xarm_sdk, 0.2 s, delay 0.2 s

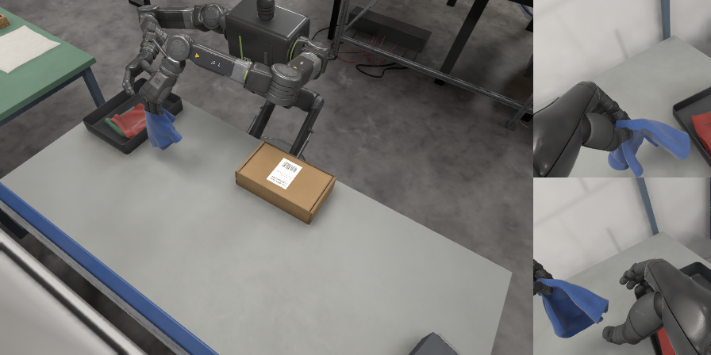R 479 -209 1056, 45 76 -47, 86 -51 1, 70, tips 15 4 124, 21 89 125, 4 89 125, -13 90 122, -27 91 108. L 559 -81 1102, -1 -27 -96, -100 4 0, 0, tips 15 -36 125, 21 -51 126, 2 -49 126, -12 -47 121, -27 -49 110. Base. Camera 1081 671 1883, -51 -31 -80, -55 83 3
right.set_servo_cartesian([478.9, -208.9, 1055.8, 178.3, -61.8, 61.2])
right.set_gripper_position(624)
right.move_thumb(15.2, 3.9, 124.4)
right.move_index(20.9, 89.3, 125.1)
right.move_middle(4.0, 89.4, 125.3)
right.move_ring(-12.7, 89.7, 121.7)
right.move_little(-27.3, 91.2, 108.1)
left.set_servo_cartesian([558.8, -80.6, 1102.1, -179.7, -15.9, -92.5])
left.set_gripper_position(0)
left.move_thumb(14.5, -35.6, 125.1)
left.move_index(20.5, -50.7, 125.7)
left.move_middle(1.6, -49.3, 126.4)
left.move_ring(-12.4, -46.8, 121.5)
left.move_little(-27.2, -49.3, 109.6)
base.move(0.0, 0.0, 0.0)

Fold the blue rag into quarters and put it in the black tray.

right.set_servo_cartesian([474.4, -204.6, 1050.1, 180.1, -64.0, 56.6])
right.set_gripper_position(625)
right.move_index(20.9, 89.5, 125.1)
right.move_middle(4.0, 89.8, 125.3)
right.move_ring(-12.6, 89.9, 121.7)
right.move_little(-27.3, 91.3, 108.1)
left.set_servo_cartesian([558.8, -80.9, 1102.2, -179.7, -15.9, -92.5])
left.move_thumb(19.1, -71.6, 108.2)
left.move_index(19.1, -30.8, 116.5)
left.move_middle(4.8, -38.6, 120.4)
left.move_little(-27.0, -50.1, 109.6)
base.move(-0.3, 0.0, 0.0)
